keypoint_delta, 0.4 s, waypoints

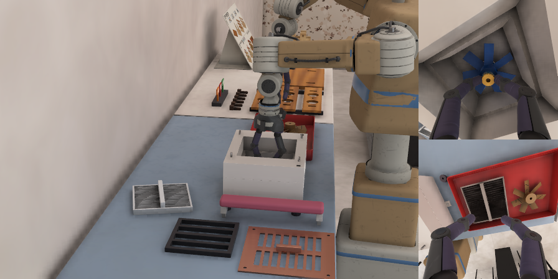R 242 622 2086, 0 100 0, 42 0 91, 48, tips 0 -33 146, 0 32 146. L 171 720 1773, 0 100 0, 82 0 -57, 18, tips 0 18 146, 0 -17 146. Base. Camera 1576, 0 35 94, 100 0 0

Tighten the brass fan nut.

R500500499498500498502499506t500499500i500501500 L500500501481499500519499496t500470483i500542474 B500500499
